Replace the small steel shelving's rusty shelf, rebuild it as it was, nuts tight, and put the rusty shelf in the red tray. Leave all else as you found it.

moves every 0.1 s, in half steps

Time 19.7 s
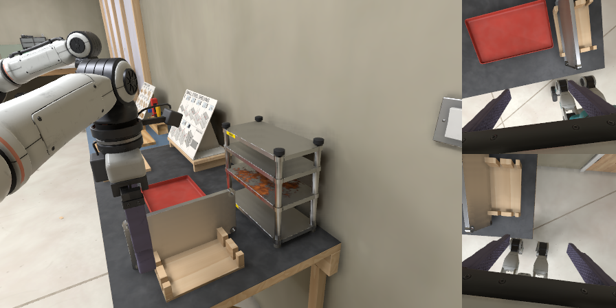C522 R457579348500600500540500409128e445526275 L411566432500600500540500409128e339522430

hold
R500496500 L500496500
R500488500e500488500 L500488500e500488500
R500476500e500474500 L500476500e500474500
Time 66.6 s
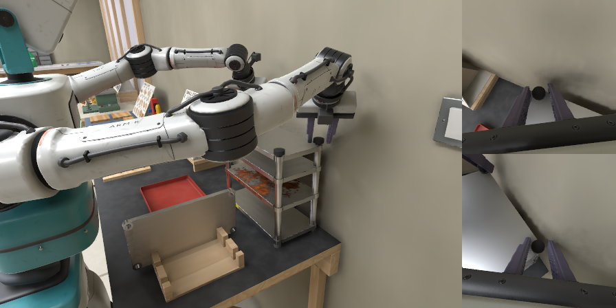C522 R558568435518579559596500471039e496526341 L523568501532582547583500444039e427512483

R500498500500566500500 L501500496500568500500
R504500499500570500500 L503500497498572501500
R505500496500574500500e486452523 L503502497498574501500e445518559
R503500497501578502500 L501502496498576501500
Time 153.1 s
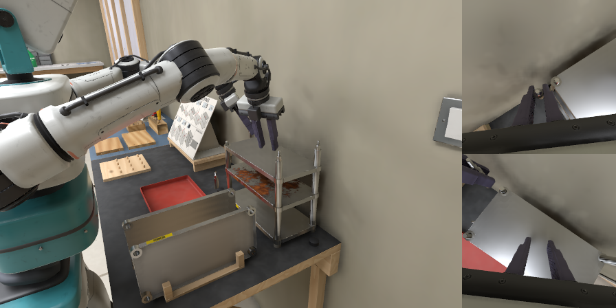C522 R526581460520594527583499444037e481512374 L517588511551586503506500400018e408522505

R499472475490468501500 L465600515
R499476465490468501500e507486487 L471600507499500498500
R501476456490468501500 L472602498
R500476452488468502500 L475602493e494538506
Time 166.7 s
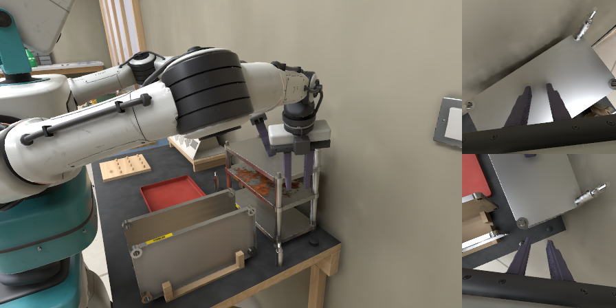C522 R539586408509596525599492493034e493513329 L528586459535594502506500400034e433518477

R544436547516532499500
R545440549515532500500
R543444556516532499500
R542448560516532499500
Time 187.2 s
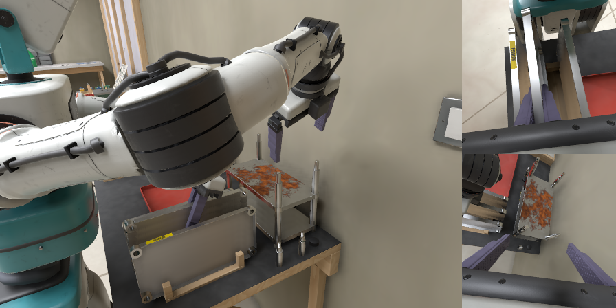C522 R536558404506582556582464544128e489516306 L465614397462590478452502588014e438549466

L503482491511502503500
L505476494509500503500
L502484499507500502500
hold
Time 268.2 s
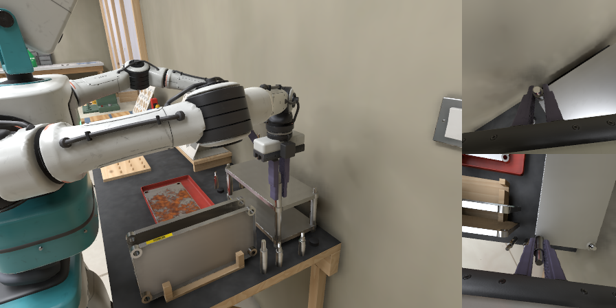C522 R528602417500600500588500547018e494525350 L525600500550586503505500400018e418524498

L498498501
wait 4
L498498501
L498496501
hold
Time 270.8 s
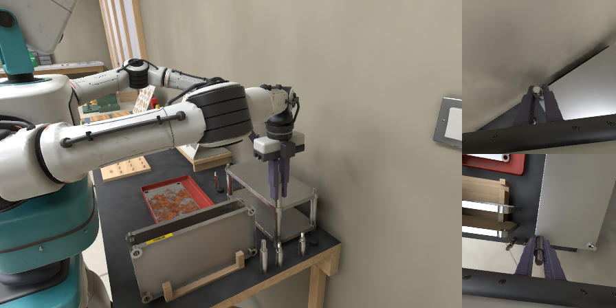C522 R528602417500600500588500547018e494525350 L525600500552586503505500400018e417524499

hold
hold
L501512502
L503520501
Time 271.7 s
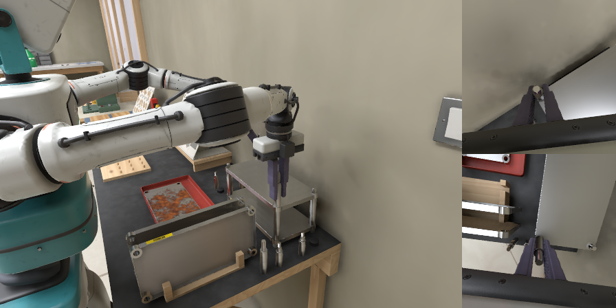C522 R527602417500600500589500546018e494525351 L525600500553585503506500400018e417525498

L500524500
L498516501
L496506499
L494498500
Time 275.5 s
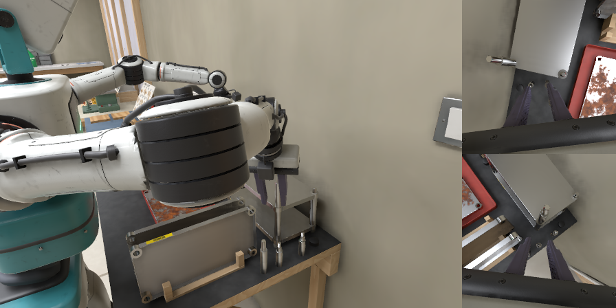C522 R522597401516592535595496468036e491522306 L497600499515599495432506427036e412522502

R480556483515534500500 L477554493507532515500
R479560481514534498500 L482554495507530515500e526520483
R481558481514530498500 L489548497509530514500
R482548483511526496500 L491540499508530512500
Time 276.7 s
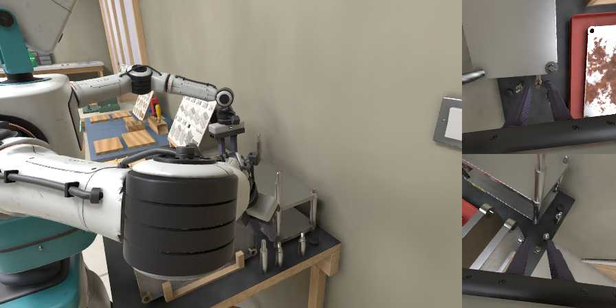C522 R516616396530587540580500440036e488532299 L492614498500600500417500445036e419528497

R500546500e505518511 L502498499500470500500
R500560500e507522515 L500506500500470500500e505496496
R500568500e507528515 L500518500500472500500
R500564500e506528513 L503534501500482500500
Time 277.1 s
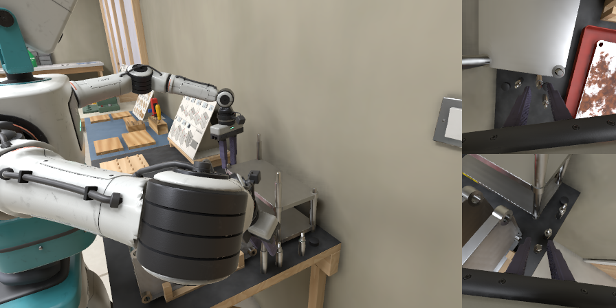C522 R516629396530587540580500440036e490537302 L493616498500600500431500427036e420528496

R500552500e504530511 L500552500
R500530500e502516506 L500564500
R500512500502500499464 L500574500
R500504500 L500570500
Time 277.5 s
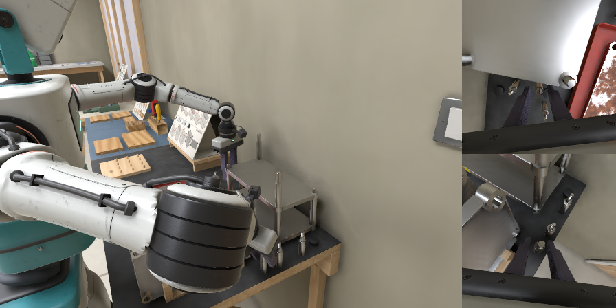C522 R516637396530587540580500440036e491541304 L492630498500600500433499425036e422537495

L500554500
L500532500
L500514500
hold
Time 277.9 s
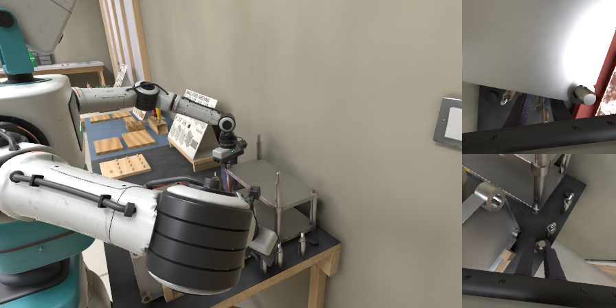C522 R516637396530586540580500440018e491541304 L492638498500600500433500426036e423542493

hold
L500500500500500500464
hold
hold
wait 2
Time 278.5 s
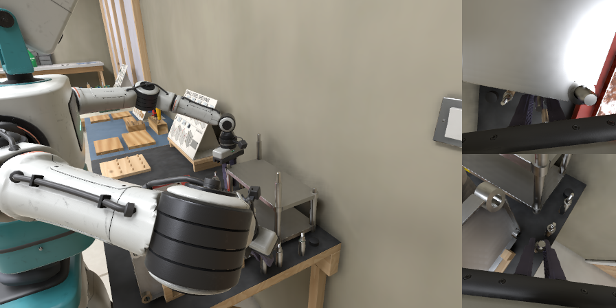C522 R516637396530586540580500440018e491541304 L493638498500600500433500426019e423542493

hold
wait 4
L502502499
hold
hold
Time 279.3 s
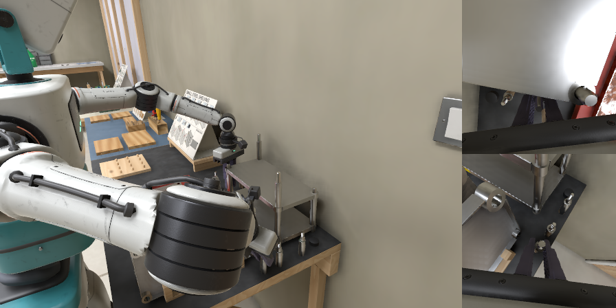C522 R516637396530586540580500440018e491541304 L493638498500600500433500425018e424542493

hold
R500478500 L500480500
R500456500 L500458500
R500448500 L500446500e497460509
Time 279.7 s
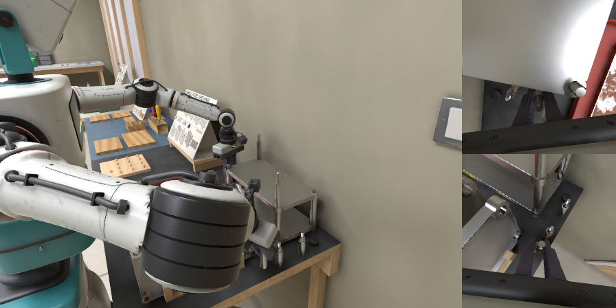C522 R516631396530586540580500440018e490539302 L493632498500600500433500426018e423539494

R499454498 L498452501
R498472501 L500470500
hold
hold
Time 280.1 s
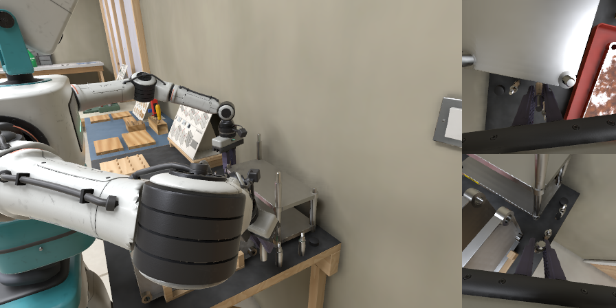C522 R516626396530587540580500440018e489536300 L493627498500600500433500426018e422534495

hold
R509474503 L497470499502506499500
R519448509e500466500 L494438500502514499500
R538434520 L491412497500518500500
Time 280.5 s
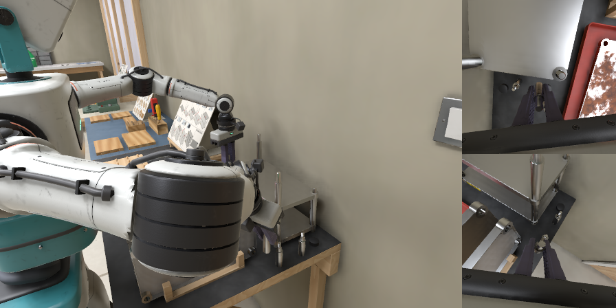C522 R519618397530586540580500440018e489533300 L492618498500600501428501430018e420530496

R556432533 L487402485498520501500
R566438542 L492404467499522503500
R570442551 L501412449499524503500
R570450556 L507444441501526502500
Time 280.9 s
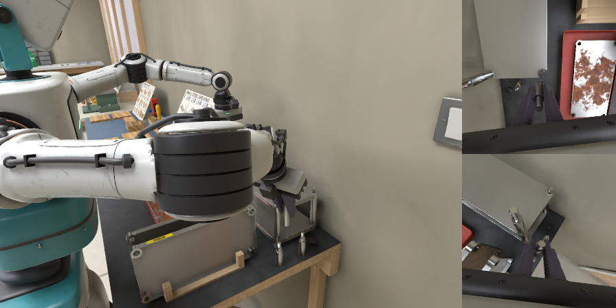C522 R534605407529587540580501440018e492527309 L491598489500600500417500444018e417519498

R570454562 L512478446500526500500e514486479
R569462567e514490579 L511496467498518501500e513494481
R568464571e510492587 L503498491e505498494
R566468576e509504596
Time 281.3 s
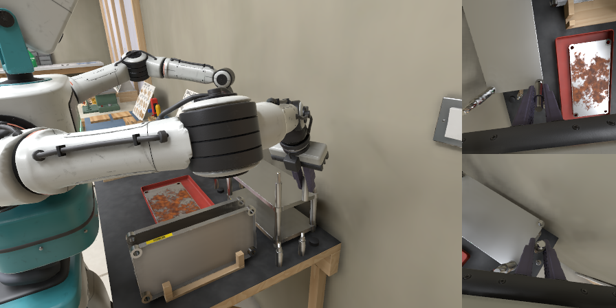C522 R549596422529587540580501440018e496525326 L492596483500600500412500453018e419517494

R559480576e504516599 L498502501
R550494566e496518589
R536504549
R518506526
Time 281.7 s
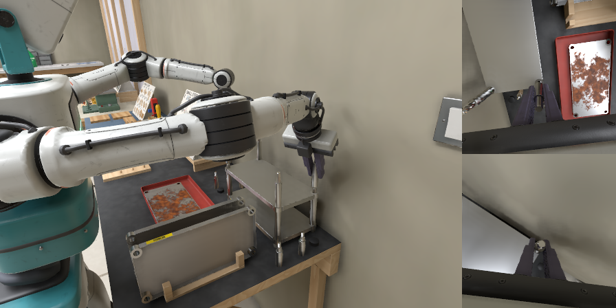C522 R559595435529587540580501440018e495529346 L492597483500600500412500453018e419517495

R506502506
hold
hold
R502508499 L500502500
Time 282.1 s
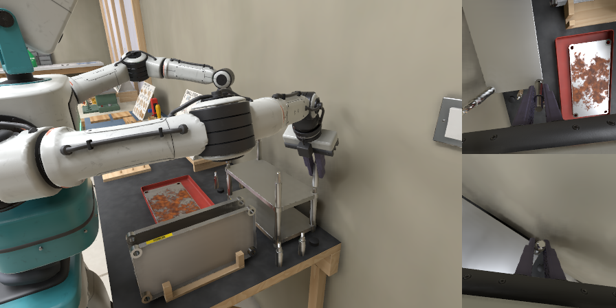C522 R559595436530586540580500440018e495529347 L492597483500600500412500453018e419517495

R502514499 L499506503
R499518498 L499512503
R499520498 L498518501
R500522500 L499520498
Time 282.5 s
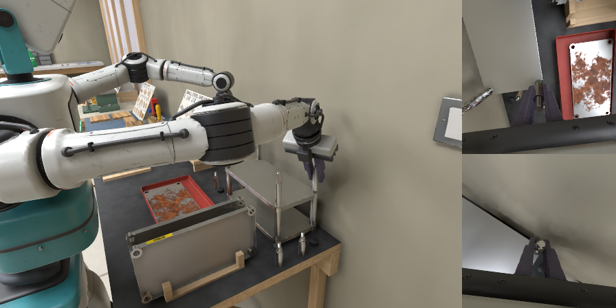C522 R559599435530586540580501440018e495531348 L492600483500600500412500453018e419518495

R502522499 L500522500
R502512499 L500514500
hold
hold
R502512499 L501510502
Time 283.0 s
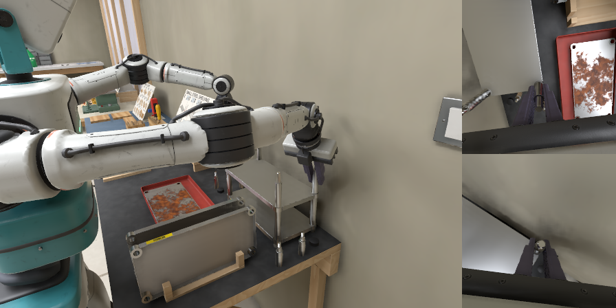C522 R559601436530586541580501440018e495532348 L492602483500600500412500453018e419520495

R503518501 L501516502
R505524503 L501524502
R505528503 L501530502
R505530503 L503530501
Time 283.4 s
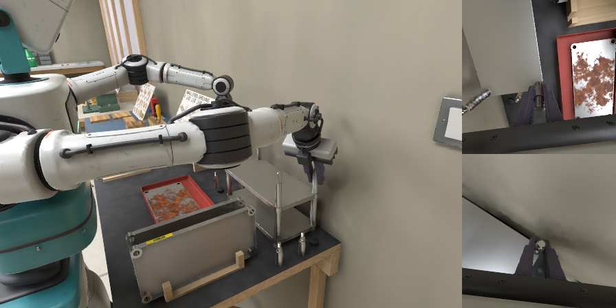C522 R559601436530586541580501440018e495533349 L492602483500600500412500453018e420520495

L500530500
hold
L501530502
R505524503 L501528502
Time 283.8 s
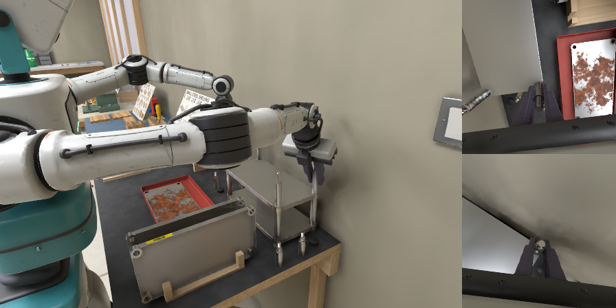C522 R559601436531586541580500440018e495533349 L492602483500600500412500453018e420521495

R503512501 L501522502
R501500497 L501512502
R501498497 L501504502
L500496500
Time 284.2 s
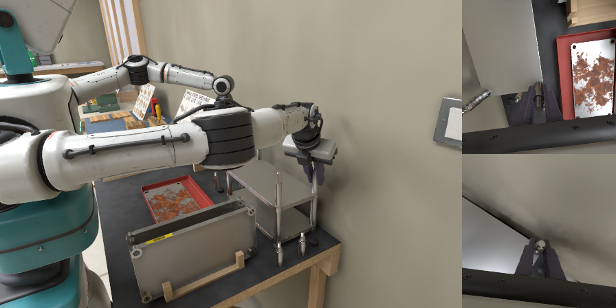C522 R559601436530586541580500440018e496533347 L492602483500600500412500453018e419520495

hold
hold
R501498497498500501518 L500496500500500500518
hold
hold
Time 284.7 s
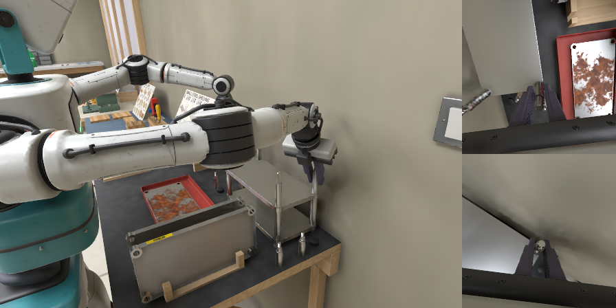C522 R559601436531586540580500440020e496533347 L492602484500600500412500453034e419520496

L500496500
hold
hold
R498488501 L500490500
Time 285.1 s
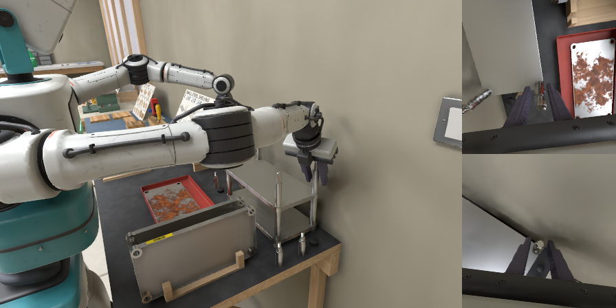C522 R559600435530587540580500440036e495532348 L492601484500600500412500453036e419520495

R498470501e499478498 L500472500e498480494
R498448501 L500448500
R500428500 L499430498
R500426500 L500428500
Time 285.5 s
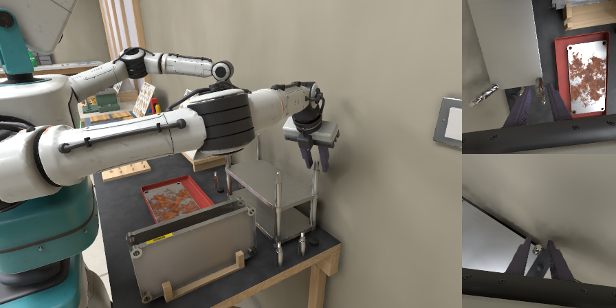C522 R559587435530587540580500440036e495527347 L492588483500600500412500453036e418515494

R500440500 L500440500
R494456495499492498526 L500458485499518503500
R485470484496480493500 L494472460494552506500e512490484
R475478472495470489540e503480449 L487486433488574510500e517498480
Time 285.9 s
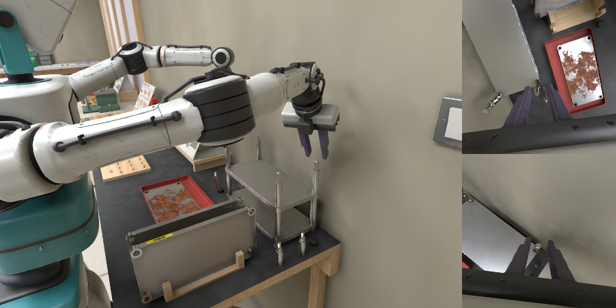C522 R557578433529586541585496448046e495522344 L491580478497600497403496477036e419511492

R469482468496468489540e504484438 L485502412486578509500e521508481
R468482466499468490537e503492434 L483516405485576507500e522514483
R470482465499468490500e499496437 L482522403485574505500e522518483
R471482467499468490515e497498442 L482524401482570503503e523522480
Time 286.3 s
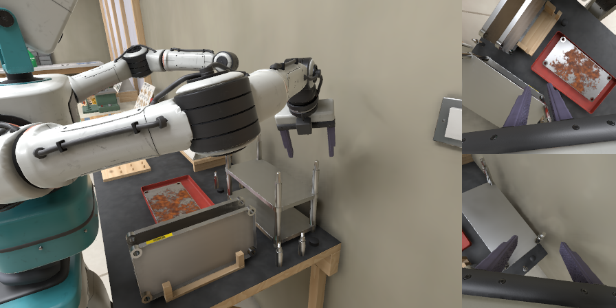C522 R550574425526584547595487471105e495519330 L487583456488599490407492536036e424513488

R471482467499466490500 L482526401480568502500e524522478
R473480467500466492515 L482528403479568500500
R475478466500468492500 L480528403477566501500
R477478467497468490504 L480528403477560501500
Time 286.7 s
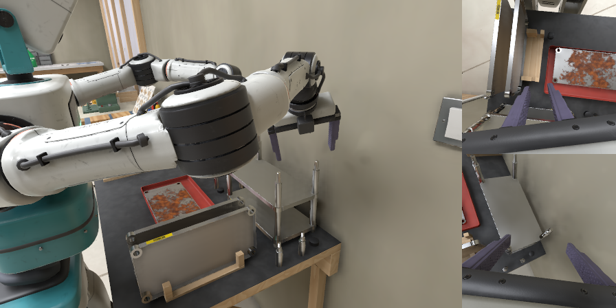C522 R544570418520583552598479496128e494520319 L483589435480596483437501578039e430520482

R482476468497468490500 L479530404478550503500
R482474470499468490500 L473530406479532507500e523530468
R485474471499468490500 L469530407484512509500
R485472471499468490500 L470526417488502510500
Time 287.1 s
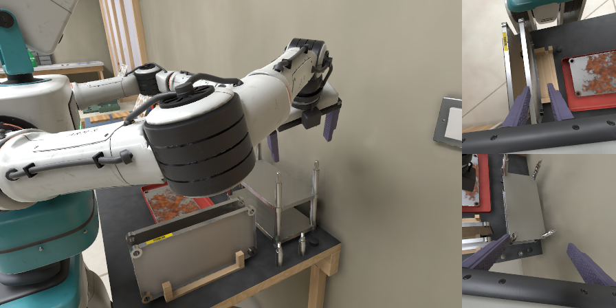C522 R540563411514582555594471520128e492521311 L476596414470592475454509588039e435527475

R484472469497468490500 L473524433490500509500
R484474469497468490500e492494480 L481516458
R482476470499470490500 L492506481
R485484478500476492500
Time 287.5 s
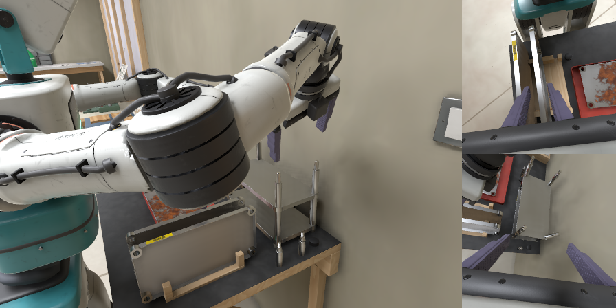C522 R536558405507582557584464541128e490520307 L473598406467590472453510588039e437530472

R493494490
hold
hold
R500500500
L497508497
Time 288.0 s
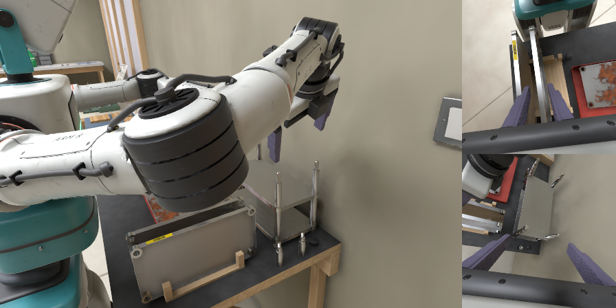C522 R536557404506582557582463544128e490521306 L473598406467590472453510588039e437531472

L491524492
L484542488499500503500e499516503
L478558482
L474568479500500500500
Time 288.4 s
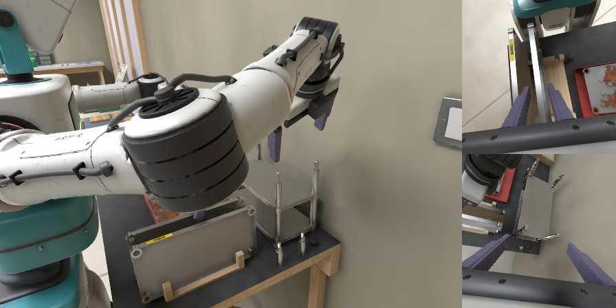C522 R536557404506582557582464543128e490520306 L470607403466590471453510588039e437534472

L474572477
L477566480
L479556481e499522496
L486538488
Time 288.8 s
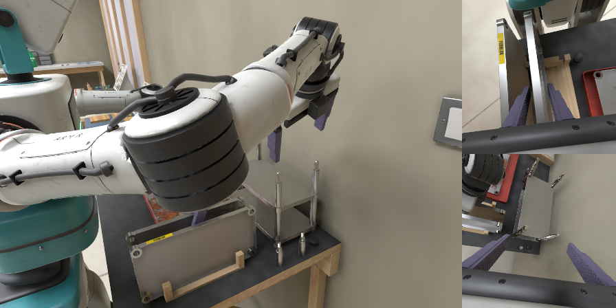C522 R536557404506582557582464544128e490520306 L465622399467590472453510588039e437542471

hold
L498502501
hold
L500500500500500500461
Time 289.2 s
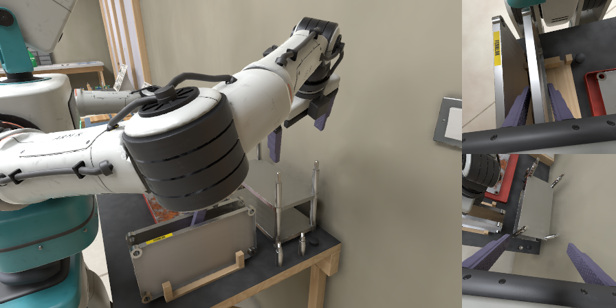C522 R536558404506582557582464544128e490520306 L464624398467590472453510588039e437543471

hold
hold
hold
hold
